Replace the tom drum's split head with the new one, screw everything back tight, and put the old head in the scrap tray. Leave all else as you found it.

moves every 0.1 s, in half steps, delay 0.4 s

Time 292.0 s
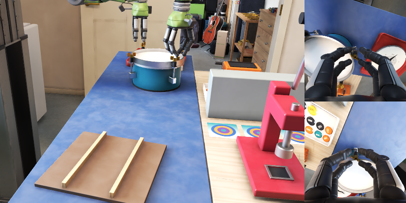C524 R526574534500600500416500445015t518484647i518515647m482515646r482485647e448519528 L486574588500600500474500597016t518516647i518484646m482484647r482516647e416533613

R478498494500616500500 L495500520498616499500
R478500498500620500500 L499498518500620500500
R479500504500620500500 L504498516500620500500
R480500506502620501500 L510500515500618500500r500499500
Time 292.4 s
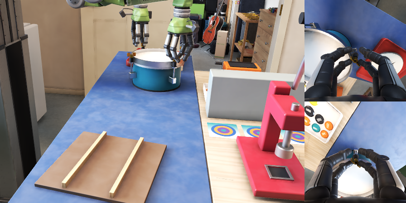C524 R526579533500600500414500449015t518484647i518515647m482516646r482485647e448520528 L486579588500600501478499598016t518516647i518484646m482484647r482516647e416536613

R482500510502618501500 L513500513500618500500
R484500514502618501500 L514498508500620500500r500498500
R488500516502620501500r500501499 L516498505500620500500
R492498516500620500500 L516500500500620500500
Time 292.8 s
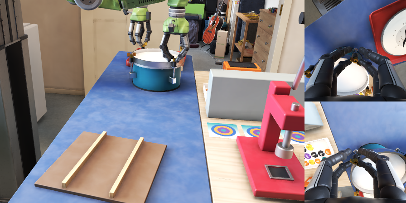C524 R521579533501600500406501535015t518484647i518515647m482516646r482484647e445526528 L487579592500600500562500578016t518516647i518484646m482484647r482517647e414533614

R496498518499620502500 L515500495498620499500r500498499
R500498519502620501500 L514500492498620499500m500501500r500498499
R504498516503618499500r500502500e507502504 L512498488500620500500e516490493
R507498516502618501500m500500501 L507498485500618500500
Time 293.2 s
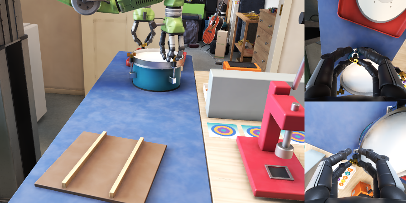C524 R519580536501600500468500595015t518484647i518515647m482516646r482484647e442530528 L490579594499600500600501501016t518516647i518484646m482484647r482517647e417528615

R509500512502620501500e513492506 L503500483498618499500e511496493
R509498508500604500500r500503499 L502498485498604499500e509496494
R499492502500520500500 L498492496501520498500
R488486493500432500500 L492486509501432498500r500498500
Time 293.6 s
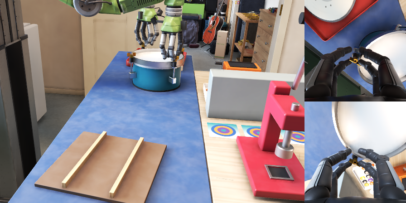C524 R519580540501600500554500584015t518484647i518515647m482516646r482483647e443532530 L494580592499600500563501422016t518516647i518484646m482484647r482516647e420524614

R484482488501390498500m500500499 L488482516500390500500
R486482484498380499500r500500501 L485482517500380500500r500501500
R490482482498380499500r500499501e499490497 L484484511500380500500e492508505
R494484482500380500500 L483486508500382500500
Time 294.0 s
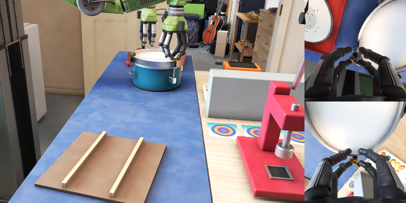C524 R521579541500600500582500557015t518484647i518515647m482516647r482485646e445531531 L495579591500600501529501404016t518516647i518484646m482484647r482515646e421524613

R500490481499380502500r500499500 L482490503502382501500
R504494482497380501500 L481494500502380501500
R507494485498382499500 L482496496500380500500
R510496487500382500500 L481498493500382500500
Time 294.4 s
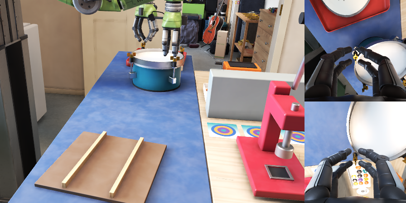C524 R518575538501600500508500600015t518484647i518515647m482516646r482485647e443530530 L492575594500600500592500462016t518516647i518484646m482484647r482515646e419526614

R511498490500380500500 L483498490500382500500
R513498494498380499500 L485500486499382502500e500510496
R515498498498382499500e507484500 L490500482499382502500e503500495
R516498500500382500500 L494500482500380500500e504498493
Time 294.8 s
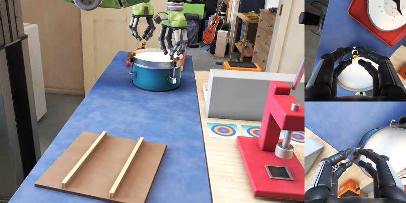C524 R520574534500600500427500569015t518484647i518515647m482516646r482484647e444526528 L488574593500600500588500548016t518516647i518484646m482484647r482516646e416531614

R514502504500382500500 L499502483500380500500e509504494
R514504508499390497500 L500504484500390500500e510504492
R506522506499430497500 L499522490500430500500e505514496
R501530503501474498500 L499532497
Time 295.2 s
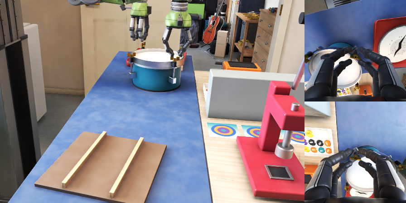C524 R524574533500600500401500486015t518484647i518515647m482516646r482484647e446521528 L486574590500600500518500598016t518516647i518484646m482485647r482516646e415533614

R497522501 L497524501
hold
L497500501500500500500
R496498500
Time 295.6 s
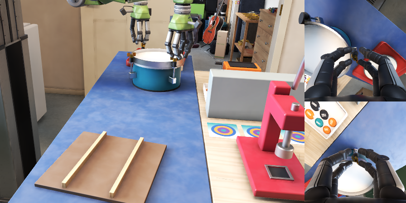C524 R526578534500600500429500429015t518484647i518515647m482516646r482484647e449518528 L486578587500600500455499589016t518516647i518484646m482485647r482516646e416535613

R496498500500510500500 L496498502500508500500
R490498494500550500500 L495498509500550500500
R483498490500594500500 L493498515500594500500
R478498494500614500500 L494498517498614499500
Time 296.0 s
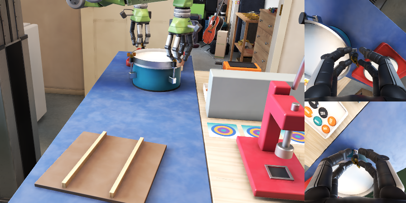C524 R526580534500600500430501429015t518484647i518515647m482516646r482484647e449520528 L486580587500600500455500589016t518516647i518484646m482485647r482516646e416537613

R478498498499618502500 L499498518500618500500
R477500503499620502500 L503500518500618500500
R480500506500620500500m500499500 L507500516500618500500r500499500
R482500510500620500500 L512498512500620500500
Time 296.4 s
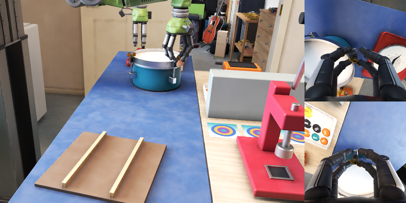C524 R524579533501600500405501469015t518484647i518515647m482516646r482484647e447522528 L486579589500600500500500600016t518516647i518484646m482484647r482516646e415535613

R484500511502620501500r500502499 L514498508500620500500e512474500
R487498513500618500500 L516498505500618500500r500498500e513474498
R491500515500618500500e501508505 L516500500498620499500e515486498
R494500517500620500500e503508507 L514500497499620497500m500500499
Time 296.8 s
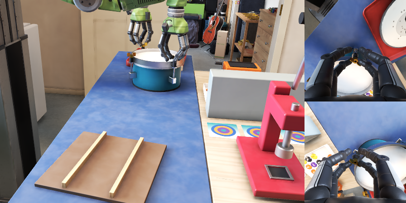C524 R520579534501600500416501555015t518484647i518515647m482516647r482483647e444528528 L487580593500600500578500563016t518516647i518484646m482484647r482517647e414531615

R499498518500620500500 L512498491501620498500r500498500
R502498515500620500500e509500505 L510498487500620500500e519494493
R505498515501620498500 L509500485500620500500r500497499
R509498512501618498500 L505500484498620499500m500500501
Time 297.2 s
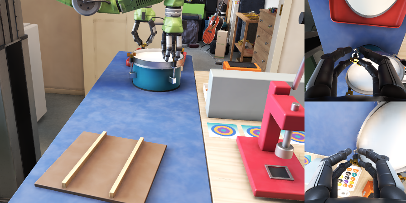C524 R518580537500600499490501600015t518484647i518515647m482516647r482484646e442531529 L491580594499600499598501479016t518516647i518484646m482484647r482516647e417527615

R509498508501602498500m500498500 L500498484498602499500
R500492500500522500500 L495494497500520500500e504506498
R488486493500432500500r500502500 L492486509500432500500
R482482487500388500500r500501500 L488482516501388498500
